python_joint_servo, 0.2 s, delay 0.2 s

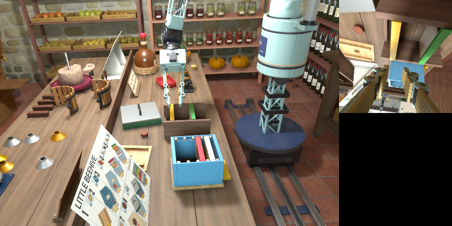R joints -28 62 103 -74 -46 17, 704 615 163, 0 78 -62, -100 0 -1, 36. Torso joints 218. Base. Camera 717 1647 706, 1 -86 -50, -100 1 -4
arm.servo_j([-0.480, 1.087, 1.799, -1.293, -0.804, 0.304])
arm.gripper.move(0.036)
torso.move(0.218)
base.move(0.000, 0.000, 0.000)

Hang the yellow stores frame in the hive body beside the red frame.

arm.servo_j([-0.428, 1.105, 1.800, -1.337, -0.818, 0.293])
